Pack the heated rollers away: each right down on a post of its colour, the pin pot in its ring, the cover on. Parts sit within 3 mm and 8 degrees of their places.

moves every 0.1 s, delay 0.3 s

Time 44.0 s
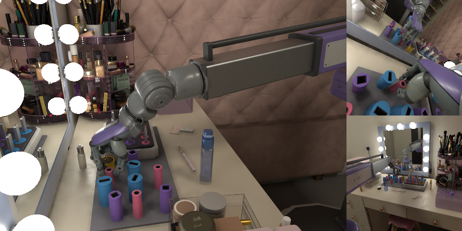C523 R462599390500600500401500517016t515531622i524563623m507562623r492531578l481532571e513546399

R501495502t501511497i499495499m500494498r500499496l502499496
R501487503t501511496i499492498m500493497r500499496l502499496
R502480507t501512496m499492497r500499496l501499496
R504471518t501513495m499492497r500499496l501499496
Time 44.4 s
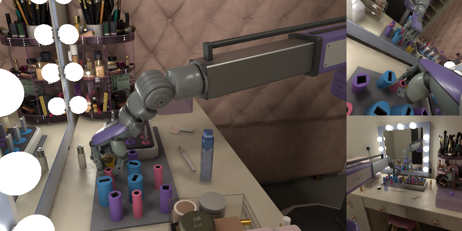C523 R462599390500600500401500517014t515534622i524564623m506561623r492531575l483531567e513546399

R506467529r500499496l501500497
R508466540r500499496l501500497
R509470548r500499496
R510474553r500499496l500501498
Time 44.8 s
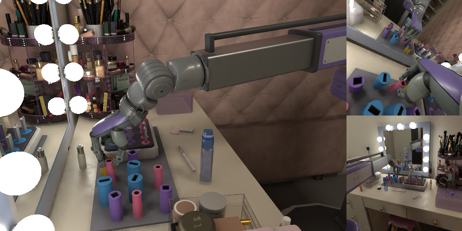C523 R463593393500600500401500517013t515533622i524563623m506560623r492529571l484530562e514541401

R511476555t501514495i498492498r500500496
R511478555t501515495m500492497l500501499
R511478555t501517494i498491498m500491496l500501499
R511479555t501518493i498490498r499500497
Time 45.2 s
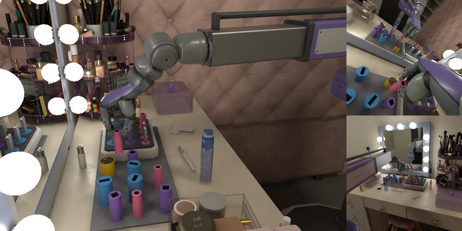C523 R466581410500600500401500517013t515534622i524563623m506560623r492528567l484530559e518531416

R511478555
R511481555r500501498
R511483555t502518493
R510493550
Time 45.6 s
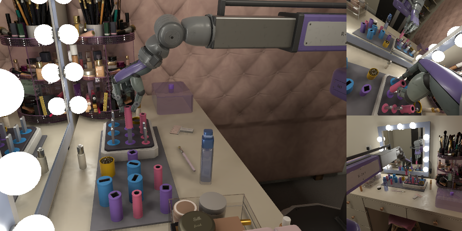C523 R470573430500600500401500517012t515534622i524563623m506560623r492528565l483531557e523524435

R508503542
R505512528
R503515515
R502511505
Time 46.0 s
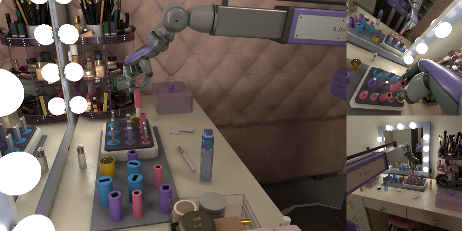C523 R474567451500600500401500517012t515534622i523562623m506560623r492529564l483531556e527519452

hold
hold
hold
R502504501500500502500
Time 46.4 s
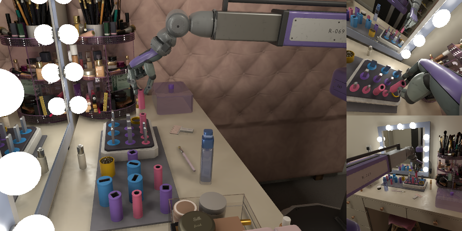C523 R475572458500600500401500517012t515534622i523562623m506560623r492529564l483531556e528523458

R503509502501500503500
R503513502501500503500
R501515501
R500520500
R500525501
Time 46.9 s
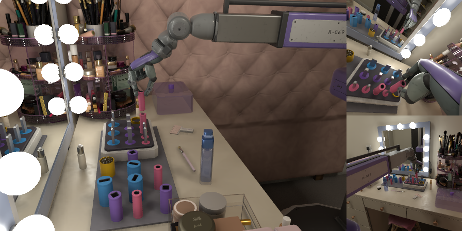C523 R476574459498600500401498517012t515534622i523562623m506560623r492529564l483531556e530525458

R501525501
R501521501
R501514501
R501508501t500512495i499494498m500493497
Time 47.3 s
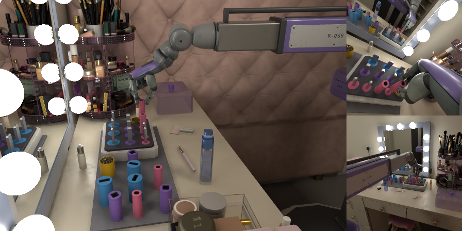C523 R475582459497600501401497517012t515534622i523562623m506560623r492529564l483531556e530532458

hold
Rt501513495i499493498
Rt501515494i499492498m499492496
Rt501516494
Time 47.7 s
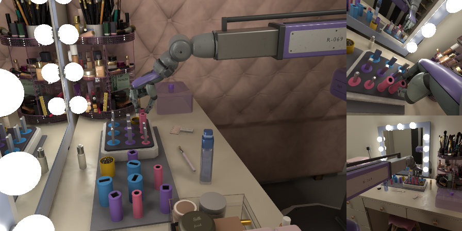C523 R475589459497600501401497517013t515533622i523563623m506560623r492529564l483531556e530537458

hold
Rt500508498i499496499m500496499
R501500501t500499500i499500500m501500500r500500499
Ri500501500m501501500r500500499
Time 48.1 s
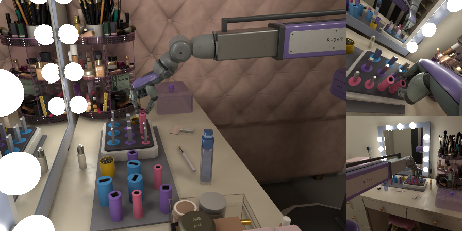C523 R476589459497600501401497517012t515534621i524563623m506559622r492529564l483531556e530538458

Rt500499500m500501500r499500500
Ri500501500m500501500r499500500
Rt500499500m500501500r500500499
Rt500495500i500505500m500506500r500500501l500500501
R501497500t500494500i500506500m500508500r500500505l500499505
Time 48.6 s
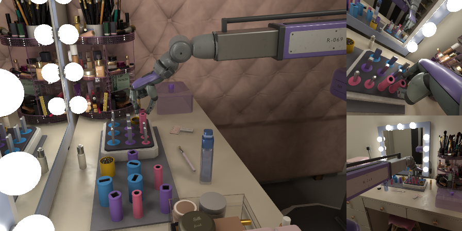C523 R476589459497600501401497517016t515532622i524565623m506561623r492529564l483531556e530538458

R501492499t500495500r499501510l500499507
R501484498500499500500i500501500l500500506
R501478489500496500500r499501506l500502509
R502475474499491500500m500501500r500501505
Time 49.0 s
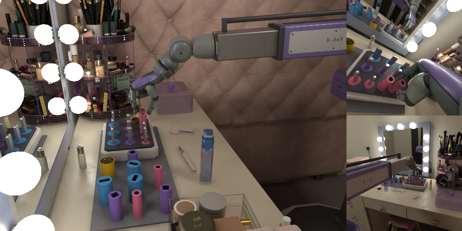C523 R476589459497600501401497517027t515527622i524570623m506568623r492529568l482531559e530538458

R503480459499486500500r500501503l500501505
R504491449500482499500
R504501444500480499500r500501500l500501502
R505507442500479500500
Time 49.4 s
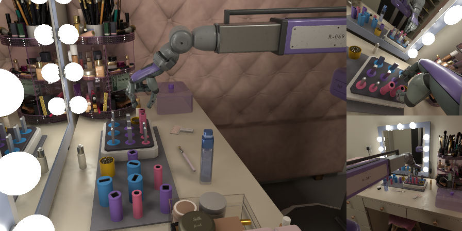C523 R476581452497600500400497509030t515525622i524570623m506570623r491531577l482532568e531532456

R505509442499479500500
R505510442499479500500
R504511443499480499500
R504511443500480499500
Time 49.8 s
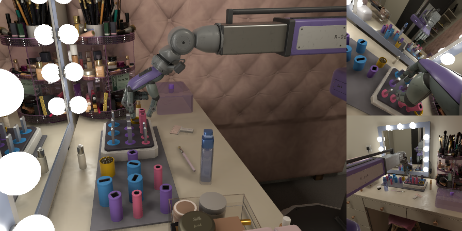C523 R477582431498600500401498483030t515525622i524570623m506571623r491532578l482532570e530531444

R504511442500479499500
R505510443499479500500
R505511442499479500500
R505511442499480499500
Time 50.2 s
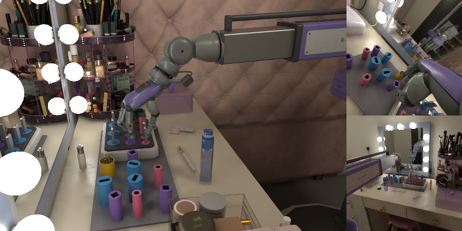C523 R479586408499600500409499457030t515525622i524570623m506571623r491532578l482533570e528534431

R504511444500480499500
R504510448500481499500
R503507457499484500500
R503505467499489500500
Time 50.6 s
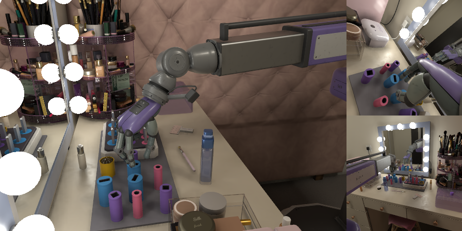C523 R480590386500600500425500434030t515525622i524570623m506571623r491532578l482533570e524538417

R502502481499493500500
hold
R501499499
hold
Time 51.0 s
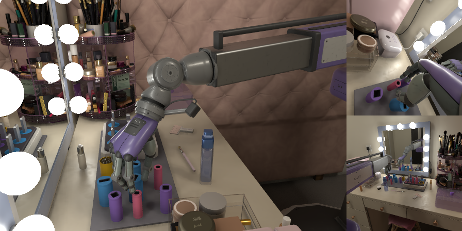C523 R481593370500600500439500421030t515525622i524570623m506571623r491532578l482533570e519541404

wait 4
R501498502
hold
hold
hold
R500506501t500503500i500496500m500497500
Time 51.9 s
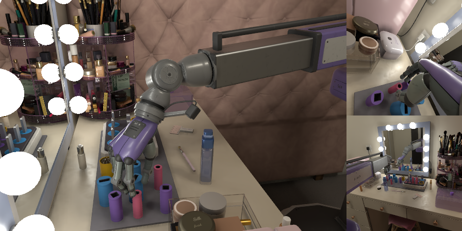C523 R481594369500600500440500420030t515525622i524570623m506571623r491532578l482533570e518541403

R500514501t500504500i500494500m500495500
R500516501t500504500i500494500
R501511501t500504500i500494499m500495500
Rt500504500i500494499m500495500
R501500501t500504500m500495500
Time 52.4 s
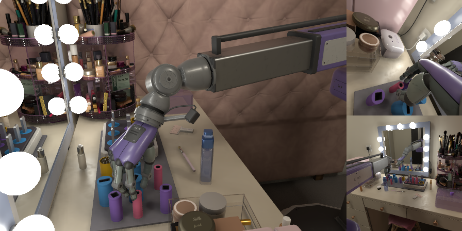C523 R481597369500600500440500420023t515528622i524566623m506567623r491532578l482533570e518543403

Rt500499500i500502500m500495500
Rt500503499i499501500m500499499
Rt501511496i499496499m500496498r500499497l501499498
Rt501516495i499494499m500495497r500499496l501499496
